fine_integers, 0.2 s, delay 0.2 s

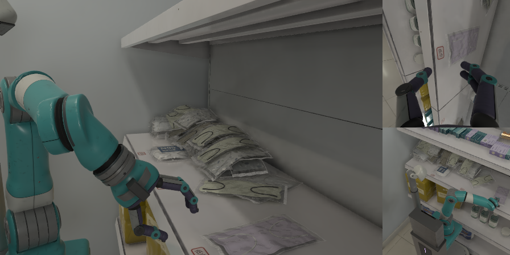R 322 -288 76, 67 5 -74, 74 5 67, 51, tips 0 -33 122, 10 32 123, -10 32 123. Camera 198 -758 330, 30 93 -20, 95 -30 1
32193,-28823,7643,17330,18628,7186,5066,0,-3317,12185,967,3189,12307,-967,3191,12299

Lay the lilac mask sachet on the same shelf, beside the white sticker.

32161,-28870,7789,17340,18654,7191,5092,0,-3238,12199,967,3203,12299,-967,3231,12279
